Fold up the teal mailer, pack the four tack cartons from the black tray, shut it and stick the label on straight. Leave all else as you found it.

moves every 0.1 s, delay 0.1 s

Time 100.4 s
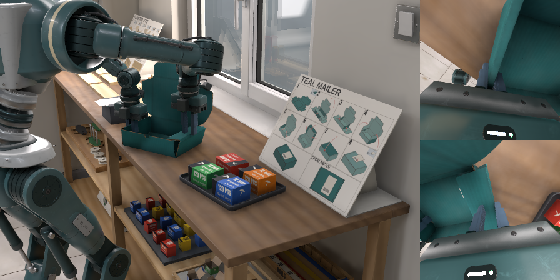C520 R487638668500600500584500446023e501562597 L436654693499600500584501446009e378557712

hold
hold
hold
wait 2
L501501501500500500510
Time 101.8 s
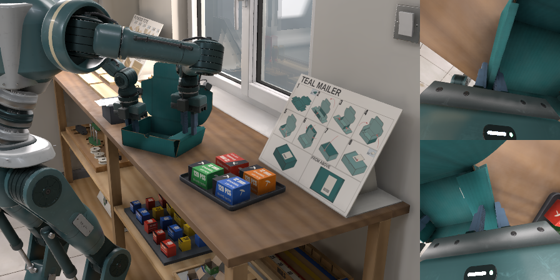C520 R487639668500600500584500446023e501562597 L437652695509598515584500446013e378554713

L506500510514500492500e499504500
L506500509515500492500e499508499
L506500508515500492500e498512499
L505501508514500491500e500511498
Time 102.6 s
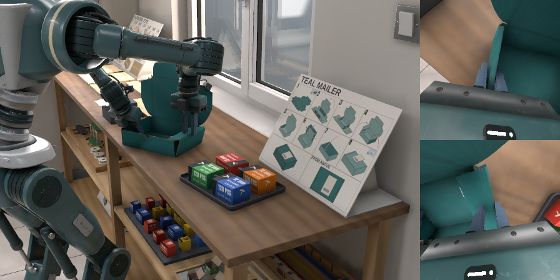C520 R487639668500600500584500446023e501562597 L441650701534578553584500446013e377563711

L503498504507500496500
L502499503504500498500
hold
hold
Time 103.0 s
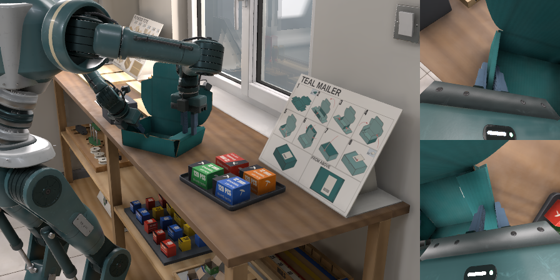C520 R487639668500600500584500446023e501562597 L442649702538572558584499446013e377565711

L501502501500500501497
hold
L501502501500500500497
hold
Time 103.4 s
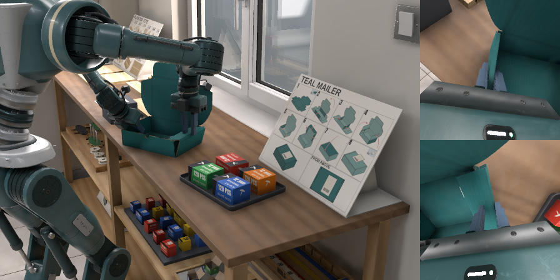C520 R487639668500600500584500446023e501562597 L442649702537572558584500446010e377565710

hold
L501502501500500500500
hold
hold
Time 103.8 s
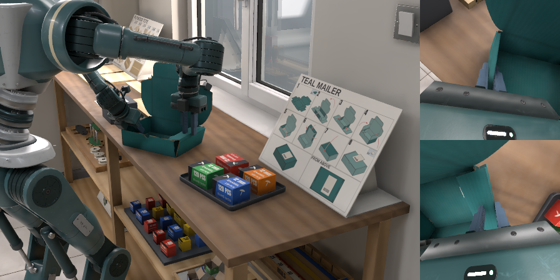C520 R487639668500600500584500446023e501562597 L442649702537572559585500447009e378565710

hold
L501504501
L501507501
L501509501
L501511501e496510499
L501513501e494513499
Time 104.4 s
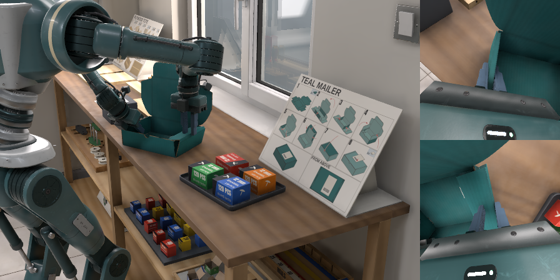C520 R487639668500600501584500446023e501562598 L442650702537571560585501447009e377566710

L500514501e494513499
L500515501e496512498
L500516501
L500517501
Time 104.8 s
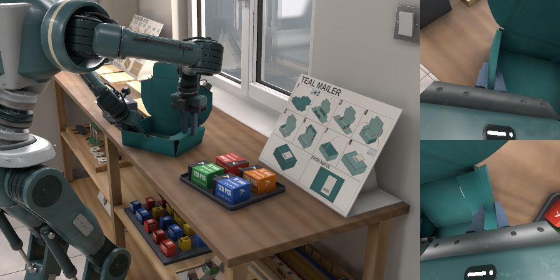C520 R487639668500600501584500446023e501562598 L442651702537572559585500447010e376569710

L500519501
L500520501
R502503502500500500500 L502502502500500500500
hold
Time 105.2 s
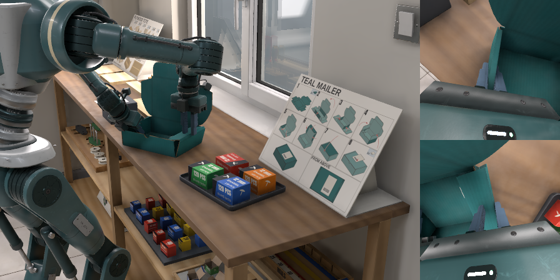C520 R487638669500600501584501446023e501562597 L442651702535575556585501447010e375569711

hold
R500503499499500500500 L500501500
hold
hold
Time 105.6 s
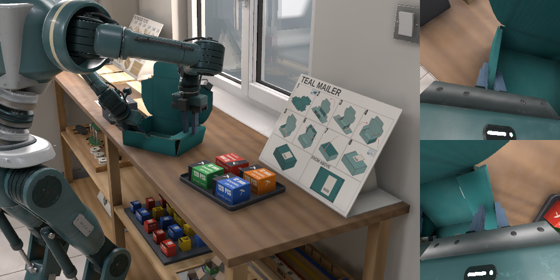C520 R487638669499600501584501446023e501562597 L442651702535574557585500447009e375569711

hold
R500503499502501504500 L500505500502500498495
R501502499505501508506 L500508500502500498495
R500502499507501512500 L500510500502500499495
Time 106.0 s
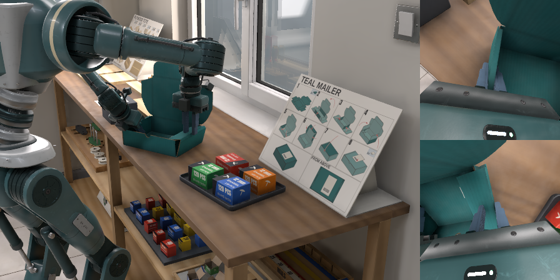C520 R487638668494600505584508446023e502562594 L442651702536574557585500447009e375569711

R497502501508501515510 L499511500
R495503503508500515500 L499511500503500498500
R493505505508500514500
R493506505506500510500
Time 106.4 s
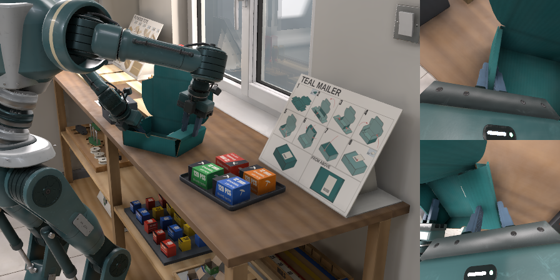C520 R486638669473595518579532448033e502565587 L442651702536574557584500446009e375569711

R494510504503500505500
R496514503498500498500
R499518502494500491500
R500519501492499489500
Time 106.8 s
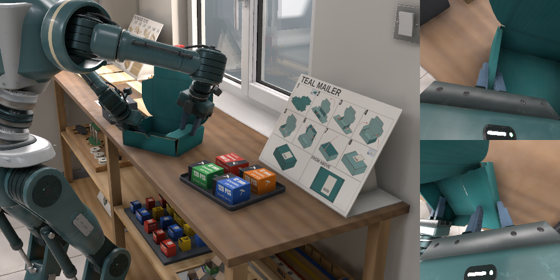C520 R485638670477596517580529447033e502565588 L442651702536574557584500446009e375569710

R501519501492499490500e497498519
R500519501494499493500e497500514
R499518502497499496500
hold
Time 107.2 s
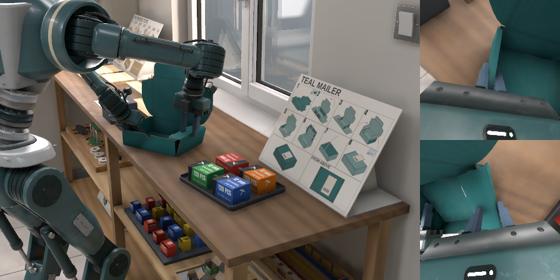C520 R486639669490599507583512445034e501563594 L442651702536574557584500446009e375569710

hold
R498507502
R501500501502499504510
R503499500505500508500
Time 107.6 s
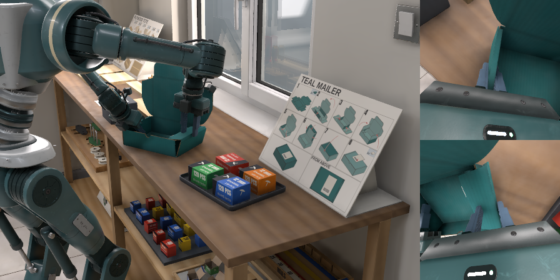C520 R486639669488599507583514446038e502563593 L442651702536574557584500446009e375569711

R504499499507500511512 L499511501
R502501498508500513500
R500503500508500514500
R499504502508500513500
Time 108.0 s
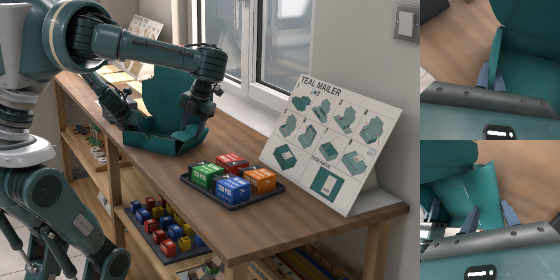C520 R488638668469593521577538449050e502565585 L442651702536574557584500446009e375569711

R496505503507500511500
R490506507505500508500
R485508510502500506497
R484511510500499503500
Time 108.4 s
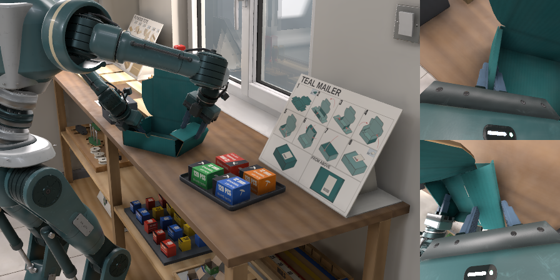C520 R485636670461588527573547451046e502567583 L442651702536574557584500446009e375569711

R486514509499499500500
hold
R498502503501500500500
hold
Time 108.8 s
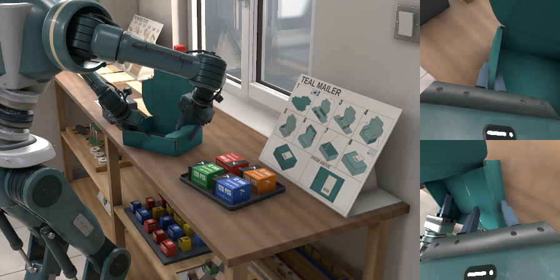C520 R482640672461589526574546451047e501569586 L442651702536574557584500446009e375569711

hold
R500502501497500496500
R500505501495500492500
R500507501493500489497e500493515
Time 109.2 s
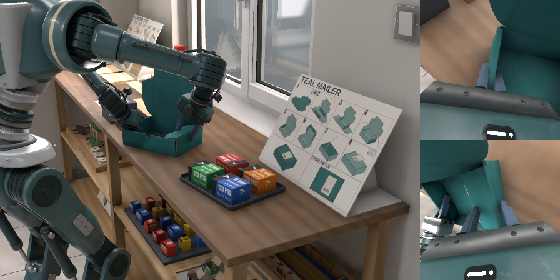C520 R482641672467592522577540450047e501568587 L442651702536574557584500446009e375569711

R501509501491500487495
R501509501492500487500
R501508501494500489500
R501507500495500492497
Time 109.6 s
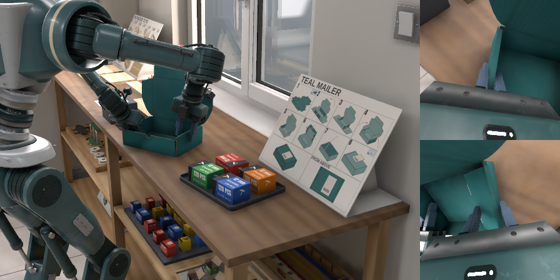C520 R482644672485598511582519446042e500566595 L442651702536574557584500446009e375569711

R501505500497500495500
R500504501
R500502501499500500500
hold
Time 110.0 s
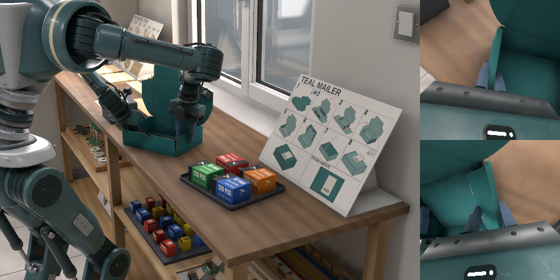C520 R482645671489599507583513446040e500566597 L442651702536574557584500446009e375569711

hold
hold
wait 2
R501507500498500497497
R502512500496500493509
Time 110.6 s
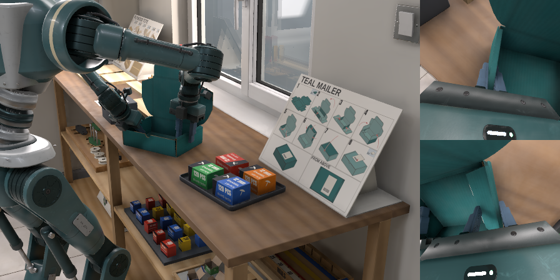C520 R483647671492600505583509445038e500566598 L442651702536574557584500446009e375569711

R502515500494500491500
R503515499494500491497
R502512499496500493500
R502508500497500496500
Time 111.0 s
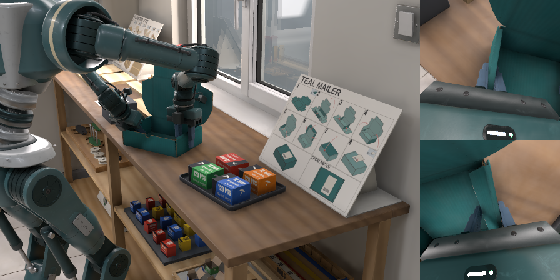C520 R483652671504600498583496445036e497568604 L442651702536574557584500446009e375569711

R503504499
R504502499501500501492
R505501498
R505500498501500501490
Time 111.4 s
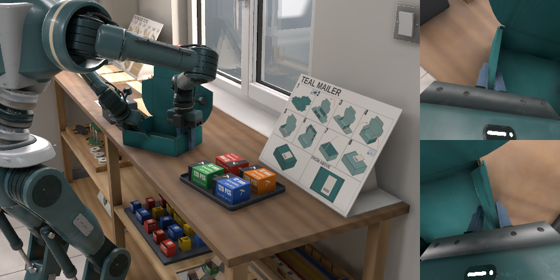C520 R484652670503600498584497445024e497568603 L442651702536574556584500446009e375569711

R505500498500500501500
R504500499500500501495
R502500500501500501500
R501500500501500502500
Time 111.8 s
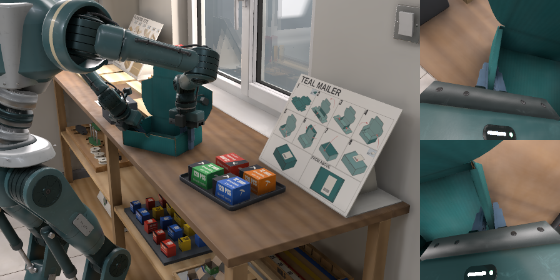C520 R485652670501600500584499445015e498568602 L442651702536574556584500446009e375569711

hold
hold
hold
R502500501500500500485
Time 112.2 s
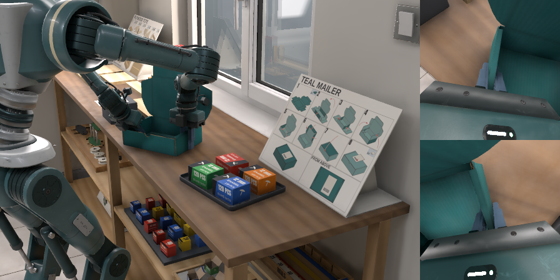C520 R485652670500600500584500446015e498568601 L442651702536574556584500446009e375569711

hold
hold
R501500501
R501500501500500500500
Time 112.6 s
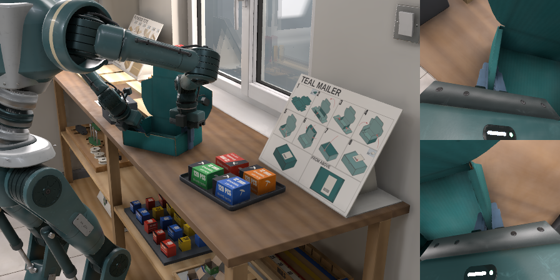C520 R485652670501600500584499445009e498568601 L442651702536574556584500446009e375569711

hold
hold
hold
hold
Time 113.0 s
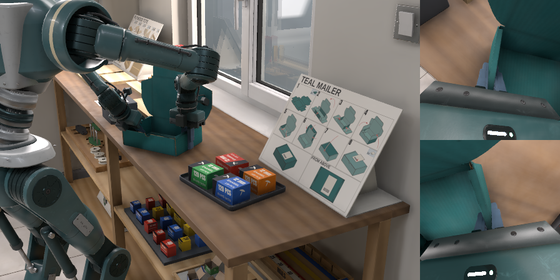C520 R485652670501600499584499446008e498568602 L442651702536574556584500446009e375569711

R500500501500501501510
R500500501500501501505
R501501500500500500500
hold
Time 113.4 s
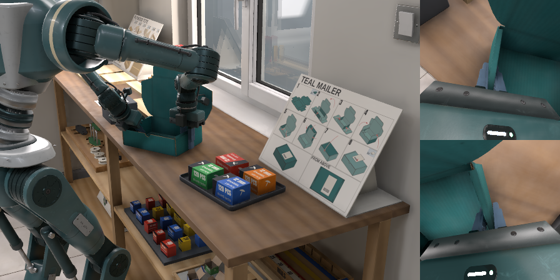C520 R485652670501600500584499445014e498568602 L442651702536574556584500446009e375569711

R501502501502500499500e502496497
R502503502506500497500
R503502503510500494500
R504501504513500492500
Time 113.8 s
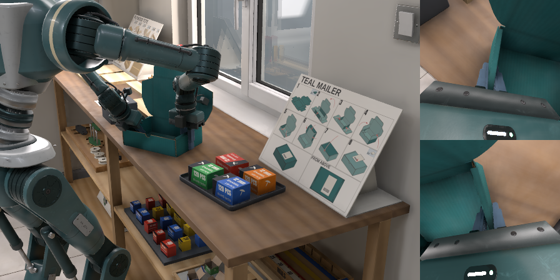C520 R486652670507599511584500445014e499567599 L442651702536574556584500446009e375569711

R505500506514500491500
R505499506515500490500
R505499506516500490500
R504499505516500490500
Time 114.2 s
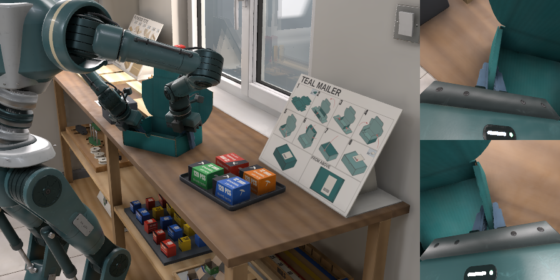C520 R487652672520593530584500445014e500569592 L442651702536574556584500446009e375569711

R504498505515500490500
R504497505515500491500e499508487
R504496504515501491500e499507488
R502495503513500492500e498509489
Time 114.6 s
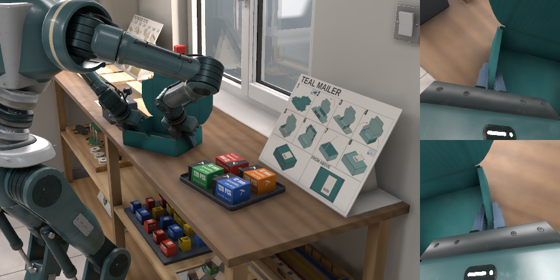C520 R488650674533580550584500445014e500572586 L442651702536574556584500446009e375569711

R502495502510500494500
R502497501506500496500
R501499501503500498500
R501501500
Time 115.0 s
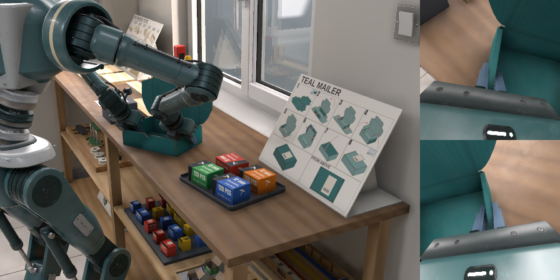C520 R488649674538572558584500445014e499575583 L443651702536574556584500446009e375569711

hold
hold
R501501500500500500497
hold
R501501500500500500497
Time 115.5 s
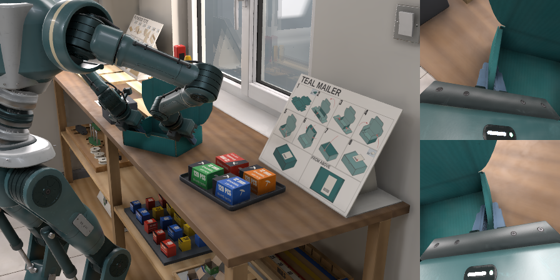C520 R488649674538572558584500446012e499575583 L443651702536574556584500446009e375569711

hold
R500501501
hold
hold
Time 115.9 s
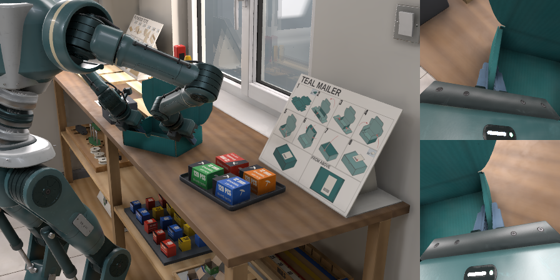C520 R488649674538572558584500446010e499575583 L443651702536574556584500446009e375569711

hold
R500502501
R500504501
R500506501
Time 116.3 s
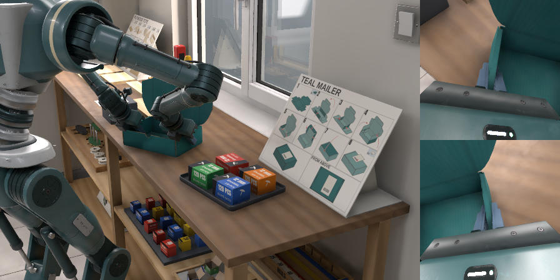C520 R488649674538572558584500446010e499575583 L443651702536574556584500446009e375569711

R500508501
R500510501
R500512501
R500514500
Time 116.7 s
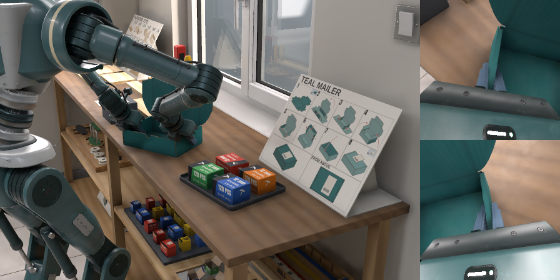C520 R488649674538572559584500446010e499576583 L443651702536574556584500446009e375569710

R500516501
R500517501
R500518501500500499500
R500518501
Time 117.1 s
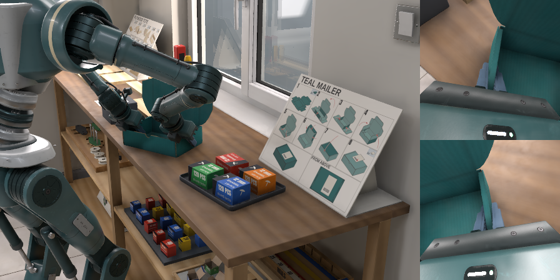C520 R489651674538573557584500445010e498576583 L443651702536574556584500446009e375569710

R500519501
R501502502500500500500 L501502501500500500500
R501501502501500499500
R501501503504500498497
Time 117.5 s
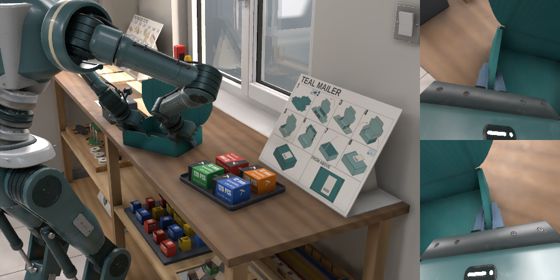C520 R488651674536575555584500445010e499576583 L443651703536574556584501446009e375569711

R500502501503500498500 L500502500
hold
hold
R500500500500500500500 L500500500
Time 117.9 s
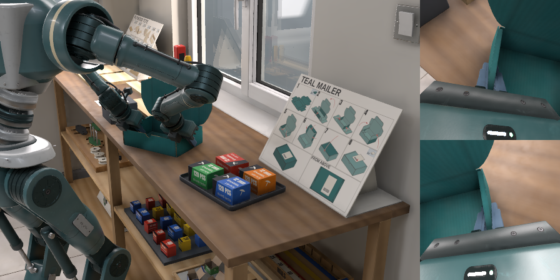C520 R489651674536574556584500445009e499576583 L443651703536574556584501446009e375569711

hold
hold
hold
R501501500500500499515 L500500500500500500515
